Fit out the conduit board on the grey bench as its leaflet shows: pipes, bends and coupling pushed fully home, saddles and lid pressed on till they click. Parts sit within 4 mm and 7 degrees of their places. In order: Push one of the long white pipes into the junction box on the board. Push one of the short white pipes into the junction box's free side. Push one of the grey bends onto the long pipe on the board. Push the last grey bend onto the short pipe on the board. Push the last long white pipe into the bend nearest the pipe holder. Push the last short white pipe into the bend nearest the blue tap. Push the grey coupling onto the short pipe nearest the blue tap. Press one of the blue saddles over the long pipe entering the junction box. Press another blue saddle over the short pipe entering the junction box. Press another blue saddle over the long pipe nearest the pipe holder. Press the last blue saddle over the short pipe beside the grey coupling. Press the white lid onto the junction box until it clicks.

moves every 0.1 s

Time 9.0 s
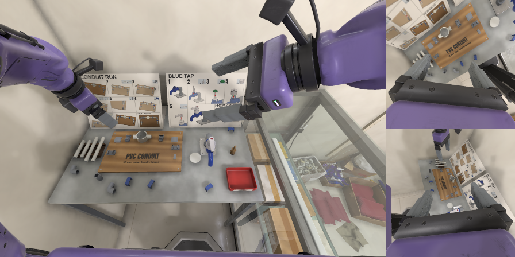C551 R509548308428558539519463591094e622542254 L428592335509596526572512431094e460508253

L478528511502495496500e468498520
L468540516503492494481e459501530
L459550520504487491500e450507539
L453557523506484489482e440512542
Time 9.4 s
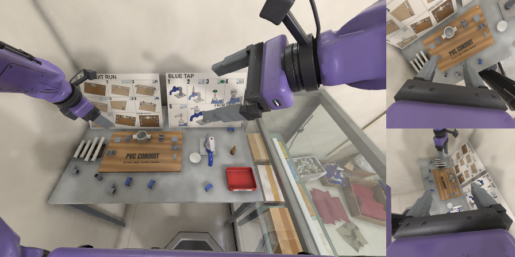C551 R509548308428558539519463591094e622542254 L419604340514595529578508438049e449508260

L449560524508481487500e431518541
L447561525509479487482
L445561525511477487500
L445561525512476487493
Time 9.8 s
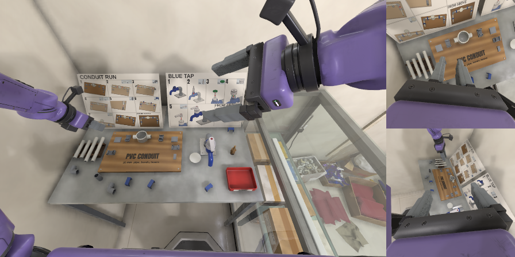C551 R510548308428558539519463591094e622542254 L403622348519589541590501456021e428514272

L444561525513475487500
L445561525514475488500
L445561525514475489500
L446560524514476490500
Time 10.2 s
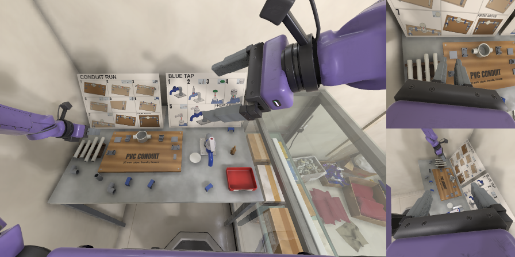C551 R510548308428558539519463591094e622542254 L388640356519580557597492479021e402529276

L448557523513478492500e430573488
L452552520511481494500e445571488
L460542515509485496500e462559491
L469531511506490497500e476545494
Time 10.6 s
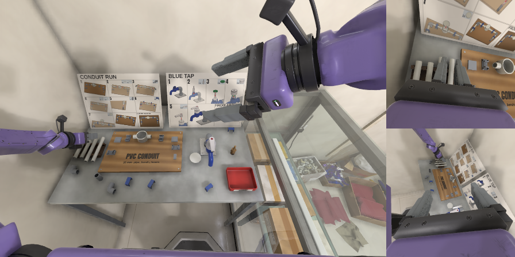C551 R510548308428558539519463591094e622542254 L374656362512572568599487496021e384550274

L481518507504494499500e487527496
Le493515497
L496502502
L498500500501499500500
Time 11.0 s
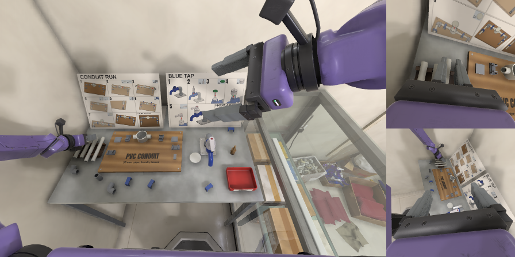C551 R509548308428558539519463591094e622542254 L371659364510570570599486499021e381556273

hold
L500500500
hold
hold
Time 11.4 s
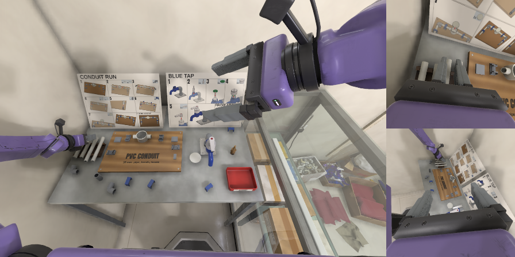C551 R509548308428558539519463591094e622542254 L371659364510570571599486500021e380557273

hold
L501500500500499500500
hold
hold
hold
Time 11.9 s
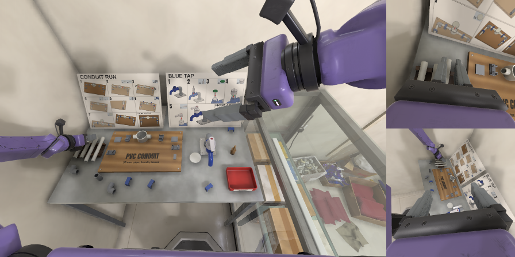C551 R509548308428558539519463591094e622542254 L371659364509570571599486501021e380557272

hold
L500506504
L501512508
L500517508
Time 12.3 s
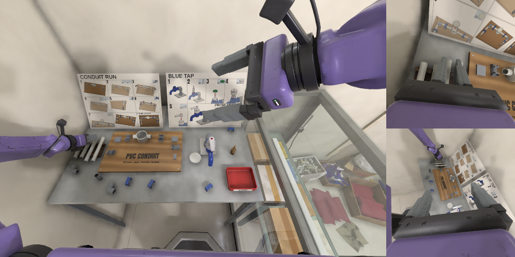C551 R509548308428558539519463591094e622542254 L371661365509570571599486501021e380558273

L500518507
L500516504
L500514502
hold
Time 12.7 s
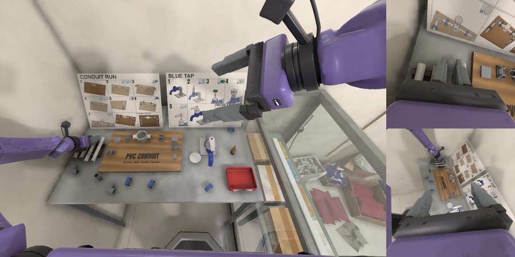C551 R509548308428558539519463591094e622542254 L371666366509570571599486501021e381563276

L500505500
hold
L500501500500499500486
hold
